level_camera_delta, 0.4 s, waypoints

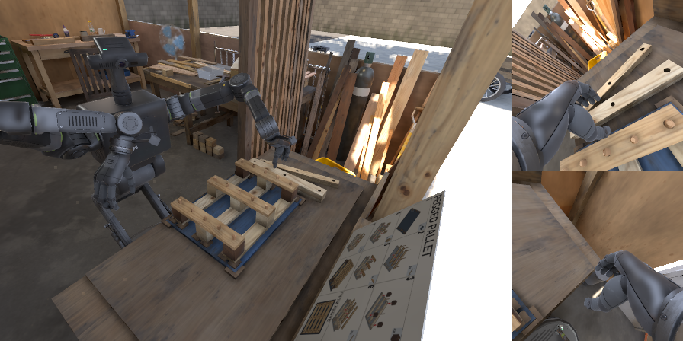R -374 515 557, 0 100 0, -27 0 -96, 62, tips 15 8 125, 21 85 126, 4 85 126, -12 85 122, -27 88 109. L 134 576 888, 0 100 0, -60 0 -80, 58, tips 15 -10 125, 20 -83 126, 4 -84 126, -13 -84 122, -27 -85 109. Base. Camera 726, 3 58 82, 100 -5 0

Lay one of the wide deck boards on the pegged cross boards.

R501500500500500500501t500500500i500500500m500500500r500500500l500500500 L537558525500499500502t500501500i500499500m500499500r500499500l500498500 B500500500
